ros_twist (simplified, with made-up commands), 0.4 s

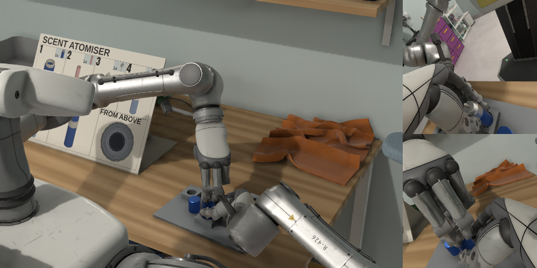R 568 -1 45, 13 85 -51, 99 -15 0, 11, tips 15 31 134, 17 68 135, 7 48 67, -11 46 60. L 568 5 88, 0 -1 -100, 73 68 -1, 25, tips 15 -29 134, 26 -71 136, 7 -70 135, -11 -44 68. Camera -373 -554 816, 75 46 -47, 52 -86 -1

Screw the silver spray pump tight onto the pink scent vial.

right_twist: {linear: {x: 0.000, y: 0.000, z: 0.000}, angular: {x: 0.00, y: 0.00, z: 0.00}}
right_gripper: {position: 0.000}
right_thumb: {thumb_x: 0.000, thumb_y: 0.000, thumb_z: 0.000}
right_index: {index_x: 0.000, index_y: 0.000, index_z: 0.000}
right_middle: {middle_x: 0.000, middle_y: 0.000, middle_z: 0.000}
right_ring: {ring_x: 0.000, ring_y: 0.000, ring_z: 0.000}
left_twist: {linear: {x: 0.000, y: 0.000, z: 0.000}, angular: {x: 0.00, y: 0.00, z: 0.00}}
left_gripper: {position: 0.032}
left_thumb: {thumb_x: -0.003, thumb_y: 0.009, thumb_z: 0.000}
left_index: {index_x: 0.000, index_y: -0.012, index_z: 0.001}
left_middle: {middle_x: 0.000, middle_y: -0.008, middle_z: 0.000}
left_ring: {ring_x: 0.000, ring_y: 0.000, ring_z: 0.003}
